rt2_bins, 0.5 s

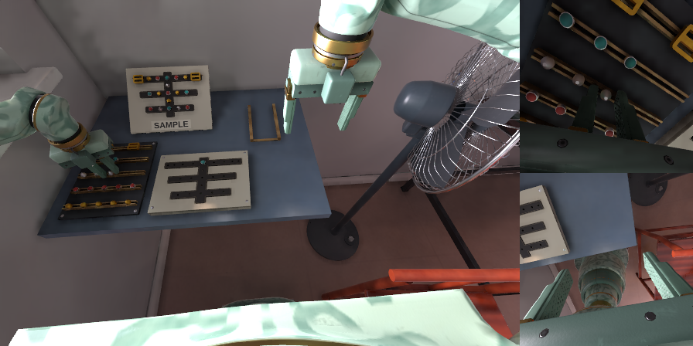R 421 -127 242, 0 0 -100, 0 -100 0, 90. L 507 390 24, 1 -1 -100, 34 -94 2, 22. Base. Camera 148 -5 505, 55 -4 -83, -8 -100 0

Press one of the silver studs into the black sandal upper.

0 128 128 128 128 128 128 47 128 128 129 128 128 130 255 128 128 128
